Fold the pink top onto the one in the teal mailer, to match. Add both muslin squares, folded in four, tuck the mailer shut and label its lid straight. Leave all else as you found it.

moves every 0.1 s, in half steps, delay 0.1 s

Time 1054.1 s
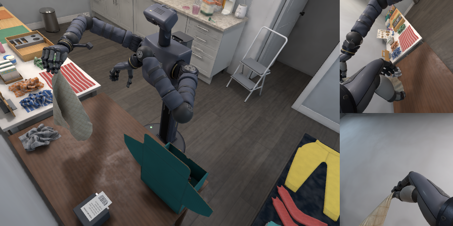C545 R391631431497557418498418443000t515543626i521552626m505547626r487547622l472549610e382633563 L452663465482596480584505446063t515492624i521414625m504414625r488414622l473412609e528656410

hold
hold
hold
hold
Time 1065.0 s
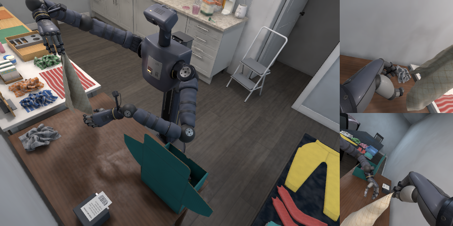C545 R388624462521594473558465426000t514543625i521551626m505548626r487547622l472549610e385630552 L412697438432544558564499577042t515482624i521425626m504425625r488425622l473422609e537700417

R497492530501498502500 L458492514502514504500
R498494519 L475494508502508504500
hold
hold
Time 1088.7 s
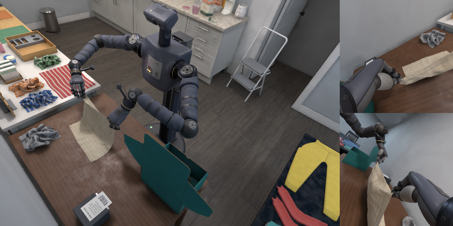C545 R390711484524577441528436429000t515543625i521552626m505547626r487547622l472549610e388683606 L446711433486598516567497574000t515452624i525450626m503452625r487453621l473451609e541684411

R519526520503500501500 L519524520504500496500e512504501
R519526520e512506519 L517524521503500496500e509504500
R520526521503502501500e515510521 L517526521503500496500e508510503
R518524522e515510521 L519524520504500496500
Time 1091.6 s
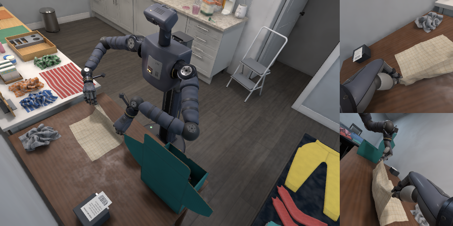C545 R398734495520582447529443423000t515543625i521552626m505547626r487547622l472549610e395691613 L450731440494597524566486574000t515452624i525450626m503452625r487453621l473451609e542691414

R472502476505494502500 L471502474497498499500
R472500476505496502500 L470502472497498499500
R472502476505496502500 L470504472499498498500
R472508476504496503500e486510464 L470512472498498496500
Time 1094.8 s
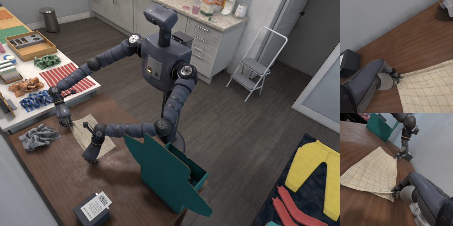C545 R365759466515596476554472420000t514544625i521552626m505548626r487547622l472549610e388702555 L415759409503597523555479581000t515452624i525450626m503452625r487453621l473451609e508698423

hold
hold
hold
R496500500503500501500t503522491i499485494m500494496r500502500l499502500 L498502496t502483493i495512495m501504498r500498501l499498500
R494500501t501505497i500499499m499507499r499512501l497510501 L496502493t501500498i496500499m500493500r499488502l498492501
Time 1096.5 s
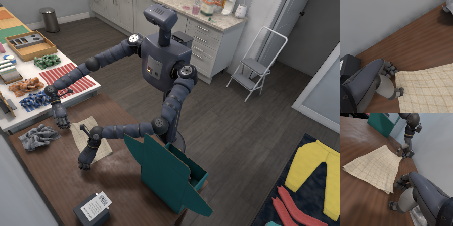C545 R359756466512598483556479420046t514516624i521576625m504577626r487576622l473579609e387697549 L411757403501598520558483580046t515483625i521423625m504419625r487423622l473421609e505695423

R498466496507498505500e487474502 L499466503494518505500m500504500
R513456491507496505500 L505456520494526505500
R520450486507496505500 L507450528494528505500
R521452487506498504500 L507448528494528505500m500501500
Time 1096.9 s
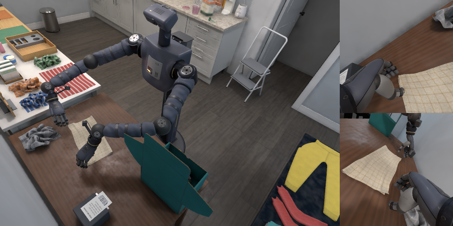C545 R359750465509599488558485420045t515517624i521577625m504577626r487576622l473579609e385693550 L411750403500599515568489572044t515483625i521423625m504423625r487423622l473421609e509694421

R520452486506498504500 L507450528494530505500
R518456487504496504500 L506454526495528503500
R512472492 L505472515496518502500
L503490505
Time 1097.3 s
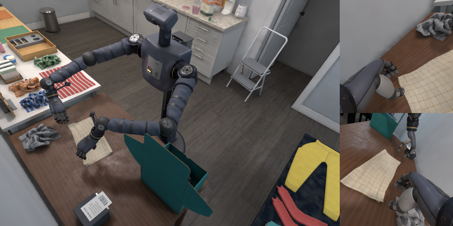C545 R363739462505600493560491420045t515517624i521577625m504577625r487576622l473579609e383688550 L412740409499599510582495557044t515483625i521423625m504424625r487423622l473421609e514691418

R500500500
hold
hold
hold
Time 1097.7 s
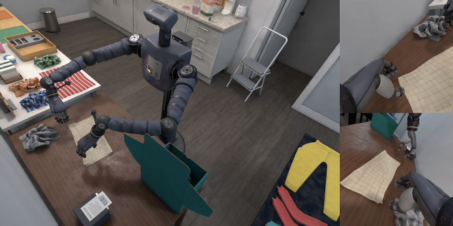C545 R363738462505600493560491421045t515517624i521577625m504577625r487576622l473579609e383688550 L413738410499600510584496554044t515483625i521423625m504424625r487423622l473421609e515690417

R506500495503500501500t500499500i500501500m500501500r500502500l500502500 L503500514500514500500t500501500i500499500m500498500r500499500l500499500
R508502489 L505500529500528500500
R509502487503502501500 L508500534501534502500r500499500l500499500e514494493
R510502488 L509500531501536502500
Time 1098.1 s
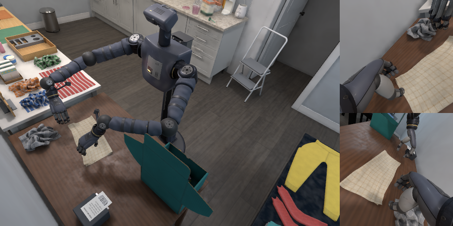C545 R365739461505600495560493420046t515516624i521577625m504577626r487578622l473580609e383688549 L414738415500599510592496540046t515483625i521423625m504422625r487422622l473420609e517690416

R512502487502500499500 L507498532499536503500
R510504488502500499500 L506498535499534503500
R510504488503502501500 L508500534500534500500
R510502488 L508500534500534500500
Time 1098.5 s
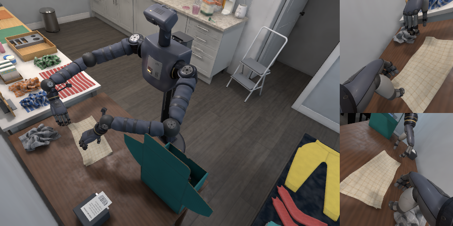C545 R367739458505600496559494419046t515516624i521577625m504577626r487578622l473580609e384688546 L415738422502600509599497514046t515483625i521423625m504422625r487422622l473420609e519690416

R512502487503500501500 L507500532501536502500
R510504488 L507500532501536502500
R510504488502502499500 L507500532498534501500
R510502488502502499500 L506500535498534501500
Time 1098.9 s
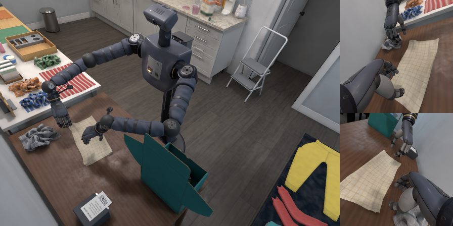C545 R369740455505600498559495419046t515516624i521577625m504577626r487578622l473580609e385688544 L417738429503600508599498487046t515483625i521423625m504422625r487422622l473420609e519691416

R510502488503500501500 L506500535500534500500
R512504487503500501500 L506500535500534500500
R520510481e504498482 L500508531501534502500
R529516472503502501500e508498480 L491518531501534502500
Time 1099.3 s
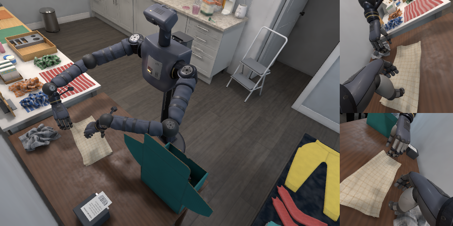C545 R372741452505600500558497419046t515516624i521577625m504577626r487578622l473580609e386688541 L418739436504600507593499462046t515483625i521423625m504422625r487422622l473420609e516692417

R533516468 L487522531500532500500
R534518469 L487522531498532501500
R535518471502500499500 L487524531498532501500
R534518469 L487524531499532503500
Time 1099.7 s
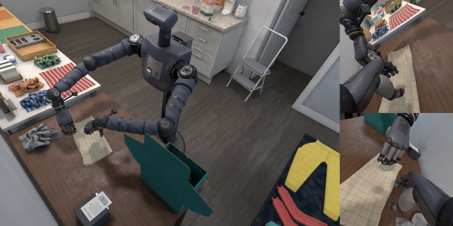C545 R379745445505600501558498418046t515516624i521577625m504577626r487578622l473580609e389689535 L415744443505600505581499441046t515483625i521423625m504422625r487422622l473420609e509695421

R534518469503502501500 L487522531501532502500
R534518469 L486522530500532500500
R534518469 L487522531498532501500e460500523
R531518473502500499500 L488520530498530501500
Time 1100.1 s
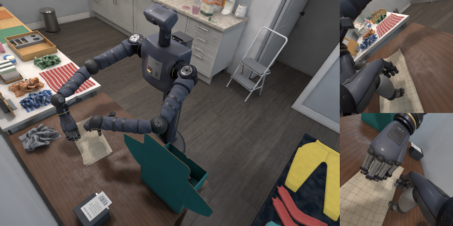C545 R387749439504600503557500418046t515516624i521577625m504577626r487578622l473580609e393691529 L412749450505600504564500423046t515483625i521423625m504422625r487422622l473420609e501696426

R521510483 L493512517499520503500
hold
L500500500500500500500
L500498500
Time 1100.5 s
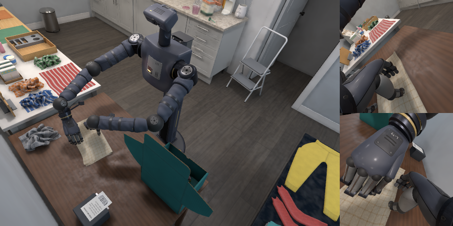C545 R389751436505600503557500418046t515516624i521577625m504577626r487578622l473580609e395691527 L411751452504600503557500418046t515483625i521423625m504422625r487422622l473420609e498697428

R500500500 L500500500
R501510502 L500510500
R501520502 L500520500
R501524502 L501524502
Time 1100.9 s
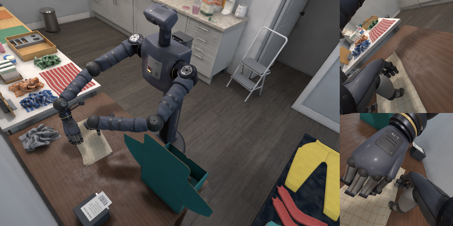C545 R389753437505600503557500418046t515516624i521577625m504577626r487578622l473580609e395692526 L411753452505600503557500418046t515483625i521423625m504422625r487422622l473420609e498697429

R503524501499502503500 L501524502
R504524503 L501526502
R502524504 L501524502
R501514502
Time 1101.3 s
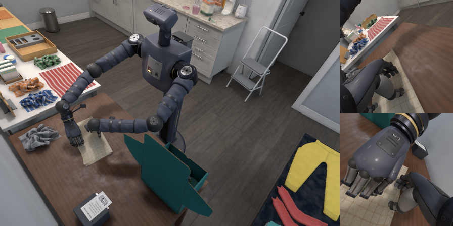C545 R390758437504600503556501417046t515516624i521577625m504577626r487578622l473580609e396695527 L411758452505600503557500418046t515483625i521423625m504422625r487422622l473420609e498700430

L502504499
hold
hold
L500500500
R500502500 L500504500
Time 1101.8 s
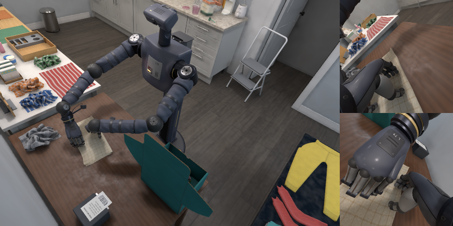C545 R390759437504600503556500417046t515516624i521577625m504577626r487578622l473580609e396695527 L411759452505600503557500418046t515483625i521423625m504422625r487422622l473420609e498700430

R500506500 L500508500
R500508500 L500508500
R500506500 L500508500
R501506502 L501510502
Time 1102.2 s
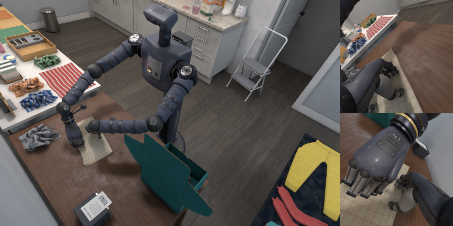C545 R390760437504600503556500417046t515516624i521577625m504577625r487578622l473580609e397696526 L411760452505600503557500418046t515483625i521423625m504422625r487422622l473420609e498701431

R501508502 L502512499
R500508500m500501500 L502512499
hold
hold
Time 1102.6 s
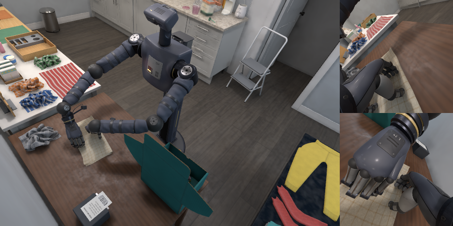C545 R390760437503600502556500417046t515516624i521577625m504577625r487578622l473580609e397696526 L411760452504600503557500418046t515484625i521423625m504423625r487422622l473420609e498701431

Rt500504500i500497500m500498501r500496500l500496500 Lt500496500i500503500m500502501r500504500l500502500
R498508501t500505500i500496500m500496501r500494500l500495500 L502510499t500494500i500504500m500504501r500505500l500504500
Ri500496500l500495500 Li500504500r500505500
Rt500504500i500496500m500496500r500494500l500495500 L502508499i500504500m500504500r500505500l500504500
R499510503502500499500t500504500i500496500m500496500r500494500l500495500 Lt500495499i500504500m500505500r500505500l500504500
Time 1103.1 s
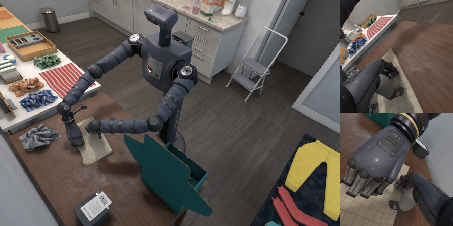C545 R390760437504600502556500417038t515520624i521573625m504573625r487572622l472574609e397696526 L411760452504600503557500418039t515480625i521427625m504426625r487428622l472424609e498701431

Rt500504500i500496500m500496500r500494500l500495500 Lt500495499i500504500r500505500l500504500
Rt500505500i501496500m500496500r500494500l500495500 Lt500495500i500504500m500504500r500505500l500504500
R500508500i501496500m500496501r500494500l500495500 L501508497i500504500m500504500r500505500l500504500
Rt500505500i500496500m500496501r500494500l500495500 L501510497t500497500i500504500r500505500l500505500
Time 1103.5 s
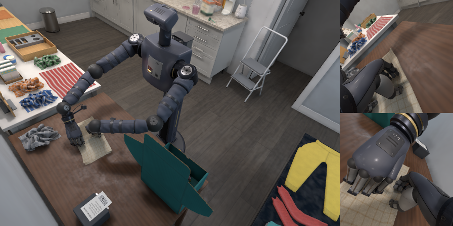C545 R390760437504600503556500417031t515522625i521568625m504569625r487564622l472568609e397696526 L411760453504600503557500418030t515476624i521432625m504431625r487434622l472430610e498701431

Rt500506500i500496501m500496501r500494500l500495500 Lt500495500i500504500m500504501r500505500l500505500
Rt500506500i500496500m500496500r500494500l500495500 Li500504500m500504501r500506500l500506500
Rt500506500i500495500m500495500r500494499l500495500 Lt500495500i500504500m500504501r500506500l500506500
R498510501t500506499i500493499m500495500r500494499l500495500 Lt500495500i500504500m500504500r500506500l500506500
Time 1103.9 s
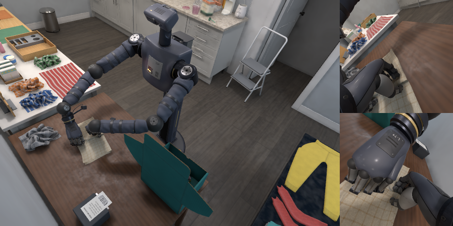C545 R390760437504600503556500417020t515528625i521563625m504563625r487556622l472562609e397696526 L411760452504600503557500418021t515473625i521437625m504436625r487441622l472437610e498701431

Rt500507500r500494500l500495500 L501510497t500495500i500504500m500504500r500506500l500506500
R500510500i500495500m500496501r500495500l500495500 Lt500494500i500505500m500504500r500506500l500506500
Rt500506500i500496501m500496501r500495500l500495500 Lt500494499i500505500m500504500r500506500l500506500
Rt500507499i500496500m500495500r500496500l500495500 Lt500493499i500505500m500504500r500506500l501506500
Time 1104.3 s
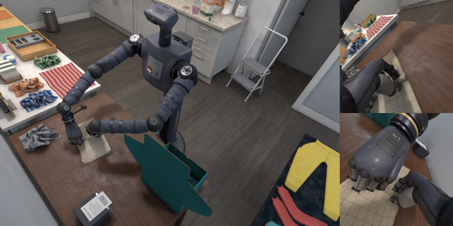C545 R390760437504600503556500417010t515533625i521557626m504558625r487550622l472555609e397696526 L412760452504600503557500418012t515469625i521442625m504441625r487448622l472444610e498701431

Rt500508499i500494500m500495500l501495500 Lt500493500i500505500m500504501l501506500
Rt500503499i500493499m500495500l501495500 Lt500499500i500506500m500504501l500505499
R498510501i500493498m500500499 Li500507499m500505500
Rt501512497i499494498m500498499 Li500508499m500506500
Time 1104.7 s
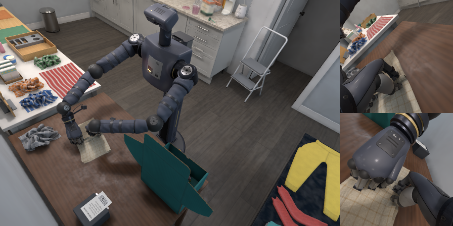C545 R390760437504600502556500417005t514533625i522551626m504554625r487547622l473549609e397696526 L411760453504600503557500418008t514470625i521447626m504446626r487451623l472451609e498701431

Rt503528490i498488495m500494498 Li500507498m500505500
Rt505541480i498480490m501490496 Lm500505500
Rt506542477i498477488m501490495 L503510496t501489498i500503499m500501500
Ri498476488 Lt503472491i499510496m500504498
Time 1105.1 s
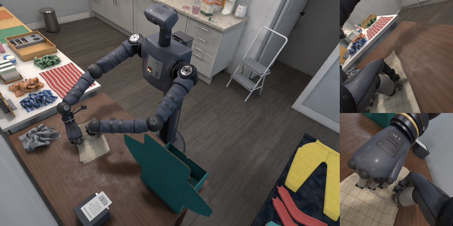C545 R390760437504600503556500417000t514538624i520552626m505553624r487547622l473549609e397696526 L411760453504600503557500418003t514471625i521454624m504451625r487452622l472451609e498701431

R497510499m500490495 Lt505458481i498517491m501508495
Lt507454476i496521488m501511494
R500510500
Lt507457477
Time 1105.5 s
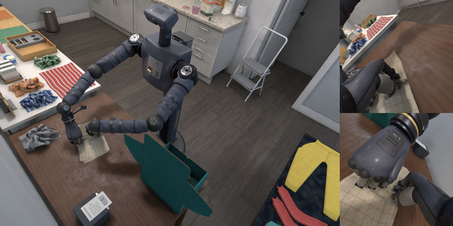C545 R390760437504600502556500417000t515539624i522552626m504553625r487547622l473549609e397696526 L411760452504600503557500418000t513466625i522452625m502451625r487452622l472451609e498701431

Li496523488
hold
Lt507456477m503512494
hold
